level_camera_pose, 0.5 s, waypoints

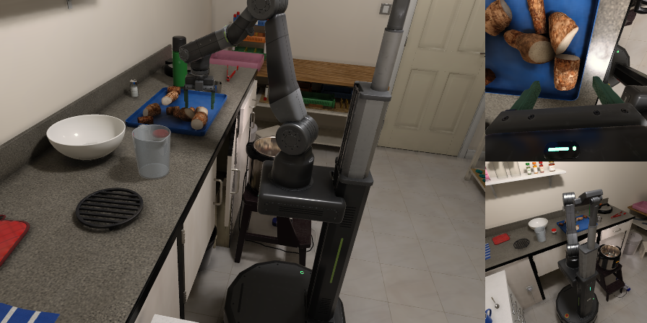R -144 556 1402, 0 100 0, 100 0 3, 94. Base. Camera 1640, 3 50 86, 100 -6 0
R464639600500600500600500503094 B500500500

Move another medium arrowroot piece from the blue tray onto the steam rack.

R464653600
